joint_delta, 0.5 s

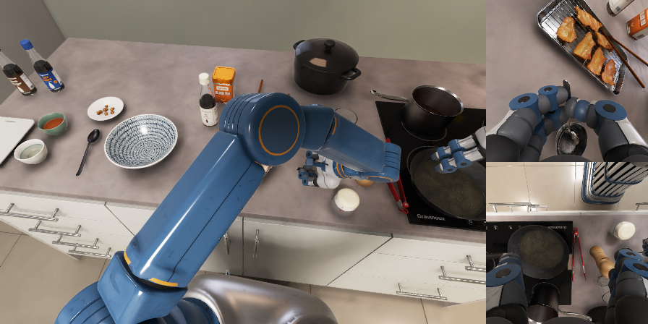R joints 38 16 22 91 -27 70 -99, 428 -405 243, 0 0 -100, 0 100 0, 115, tips 0 -72 116, 15 70 117, -15 70 117. L joints -30 72 20 79 -74 83 -80, 482 -94 67, 35 54 -76, 87 12 49, 0, tips 0 9 107, 15 -8 112, -15 -8 112. Torso joints 219. Camera 52 13 657, 58 11 -81, 18 -98 0

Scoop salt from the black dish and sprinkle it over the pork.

R500500500500500501500500 L687498646422705445399500t500496496i500507494m500508494
